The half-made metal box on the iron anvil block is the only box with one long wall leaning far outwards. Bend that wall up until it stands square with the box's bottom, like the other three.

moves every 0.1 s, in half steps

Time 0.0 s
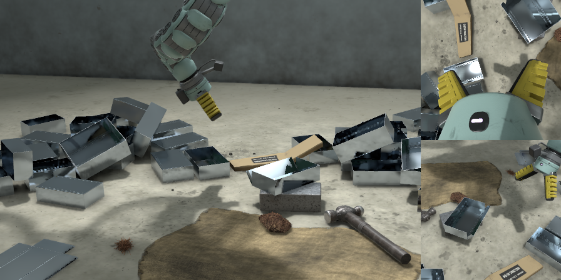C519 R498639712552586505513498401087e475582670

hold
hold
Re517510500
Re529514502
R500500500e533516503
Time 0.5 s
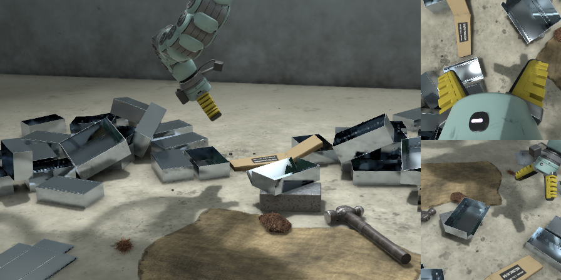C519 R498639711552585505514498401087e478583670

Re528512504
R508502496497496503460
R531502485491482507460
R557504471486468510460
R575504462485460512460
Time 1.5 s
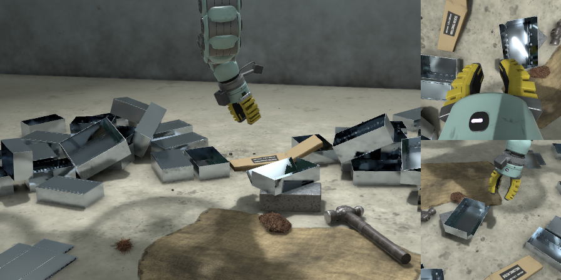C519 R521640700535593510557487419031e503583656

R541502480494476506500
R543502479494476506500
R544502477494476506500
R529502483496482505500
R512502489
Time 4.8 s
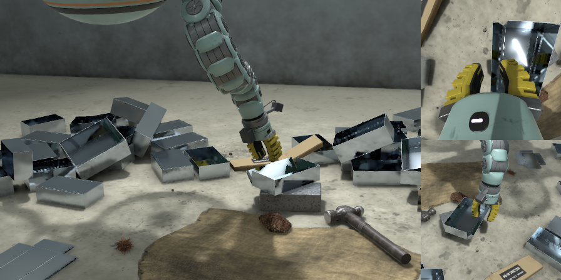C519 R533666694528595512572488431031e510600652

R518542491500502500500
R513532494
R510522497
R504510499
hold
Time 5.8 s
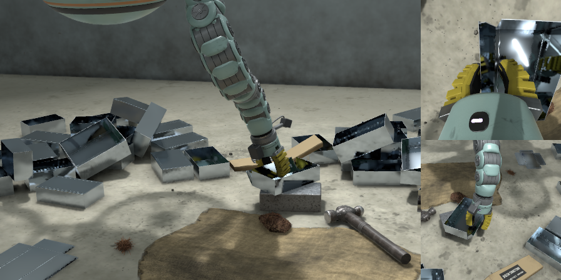C519 R538676693528595512571488430026e512604654

R503506499
hold
hold
R501500498500500500482
R500500500
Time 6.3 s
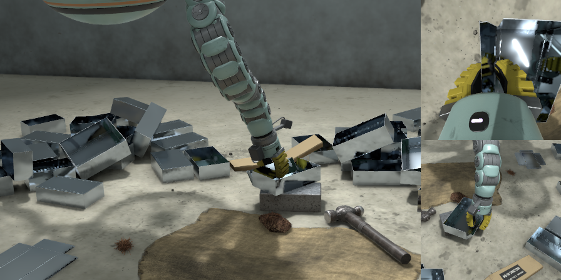C519 R538677692528595512571488430011e512604654

hold
hold
hold
hold
R499504502504498506500
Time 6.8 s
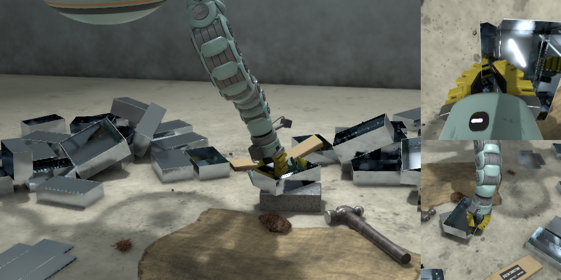C519 R538676692529595511570486430004e512604654

R497504501512494513500
R497504501519492519500
R496504501525494526500
R496506501529496527500e573468473
R496504501531498528500
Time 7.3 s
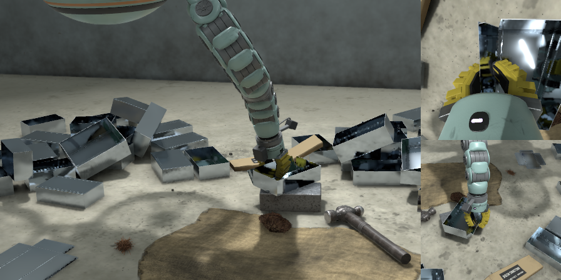C519 R538676692516595526574506433010e520600649

R494504500532498528500
R494504500534500529500
R493504502535500527500
R494502500533500526500
R494502500532500524500
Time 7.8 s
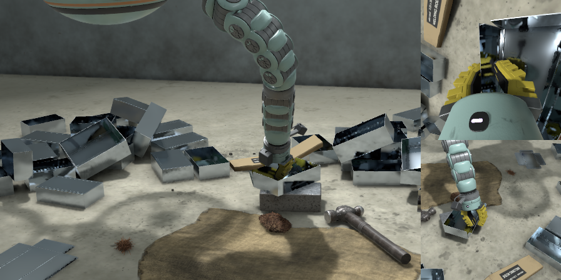C519 R539675691499588547571533438011e537594646

R494502500528500523500e564502510
R492502499525500519500
hold
hold
hold
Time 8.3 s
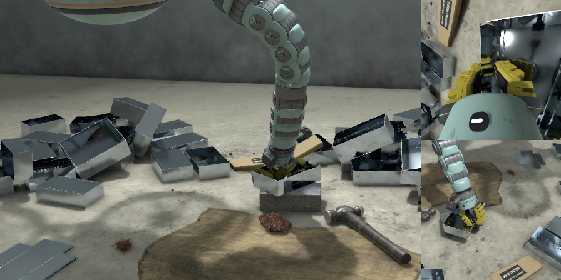C519 R540674691494584555568544441010e545593647

R491504501517502512500
R491504501526502517500
R491502501527502520500
R489502500526500517500
R489504500522500516500e493524502
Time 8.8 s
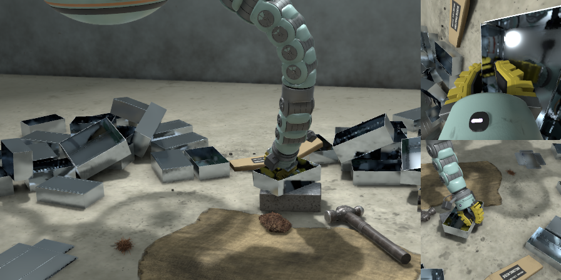C519 R541673690487575564564556447009e548594648

R487504500520500515500
R489506502519502513500
R488508504515502512500
R488508504513502511500
Re482522504
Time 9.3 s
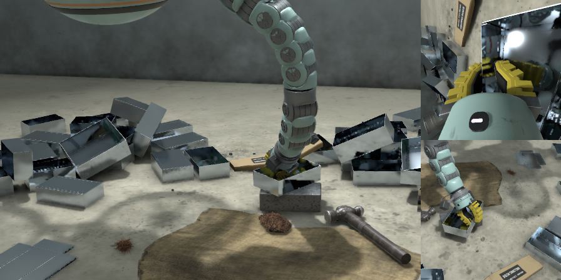C519 R541673690484571568562561451009e548596647

hold
hold
R487508506510504508500
hold
hold
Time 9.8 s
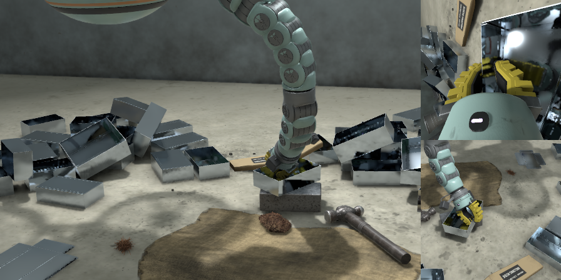C519 R541673690483571569562562451008e547596646

R489510507513504511500
R490508505517504512500
R490508505519504513500
R487508506517502512500
Re474530508
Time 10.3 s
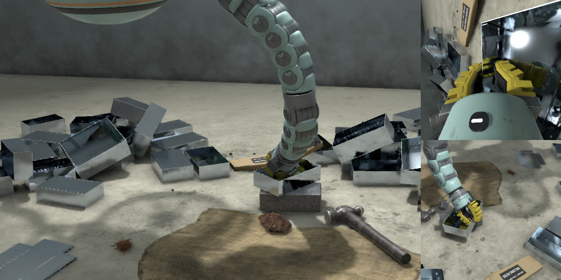C519 R541673689481567572560566454008e546598646

R487508506511502510500
hold
hold
hold
R490508509501508503500
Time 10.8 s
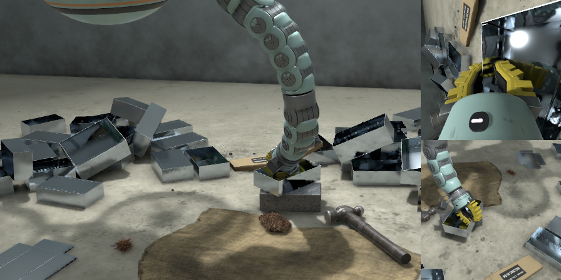C519 R541673689481567572560566454008e545598646

R490508509493510495500e484500492
R490506509487512493500e477494488
R491504507481514489500
R495502509476518485500
R495500507471518481510
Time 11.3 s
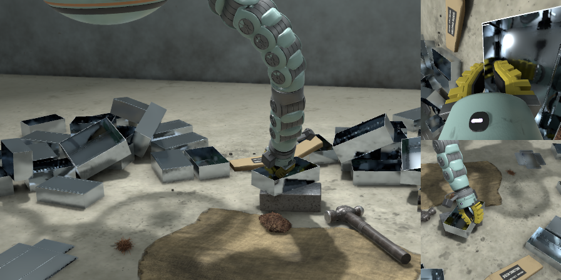C519 R540673690497581559561548437003e541594643

R494500504467516480503
R495498502465516479500
R499498504465516479513e447506518
R503496503466516477500
R505492504469514481509
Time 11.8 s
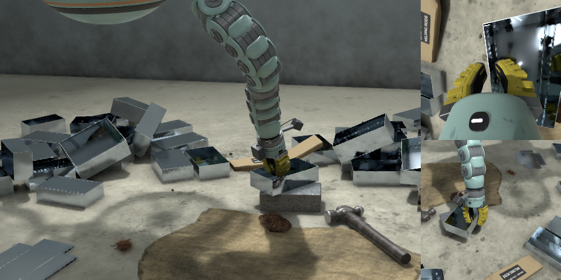C519 R539673690520593531557515419023e527594645

R504488501476510485500
R501482498484506490505
R499472496
R498460499498502499532
R496448501
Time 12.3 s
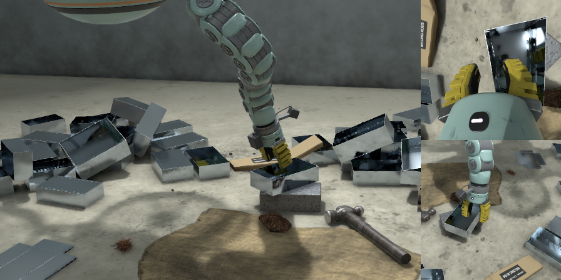C519 R539667690526594521554504416042e525592647

R488446517500500500540e498458506
R472454539500500500536e482482515
R457466561
R447476573e478534539
R452482570
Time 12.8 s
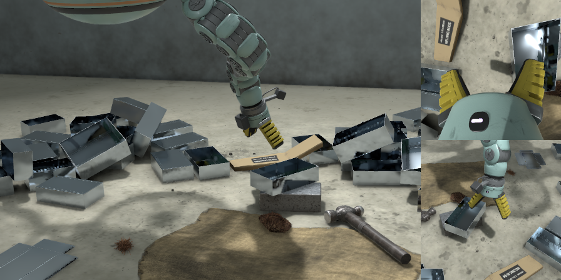C519 R530656702526594521554504416086e522589653

R462486554
R477492534
R489498513
hold
hold
